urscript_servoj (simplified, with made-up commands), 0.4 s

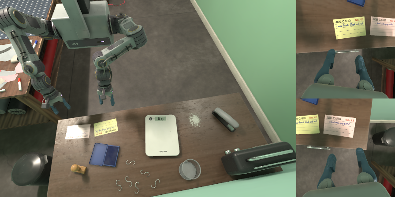R joints 139 2 13 100 4 -17 -16, 485 -143 110, 36 14 -92, 36 -93 0, 50. L joints 111 23 72 95 66 1 -31, 471 100 110, 38 -10 -92, -24 -97 0, 50. Torso joints 522. Base. Camera 895 294 838, -50 4 -86, 11 99 -1
right: servoj([2.4253, 0.0317, 0.2211, 1.7536, 0.0705, -0.2950, -0.2855])
right: rq_move(78)
left: servoj([1.9395, 0.4029, 1.2494, 1.6651, 1.1507, 0.0228, -0.5440])
left: rq_move(78)
set_torso([0.522])
set_base([0.000, 0.000, 0.0000])

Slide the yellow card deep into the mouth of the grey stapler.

right: servoj([2.4454, 0.0317, 0.2208, 1.7534, 0.0691, -0.3148, -0.2824])
left: servoj([1.9560, 0.4030, 1.2578, 1.6626, 1.1639, 0.0058, -0.5444])
set_torso([0.485])
set_base([0.000, 0.000, -0.0001])
